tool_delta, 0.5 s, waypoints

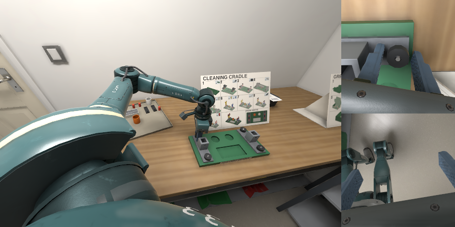R 435 144 -134, 0 100 0, 65 0 -76, 110. L 135 425 383, 0 100 0, 8 0 100, 39. Base. Head 49 37. Camera 466, 0 60 80, 100 0 0

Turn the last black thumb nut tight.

L500500500500500365500 B500500500
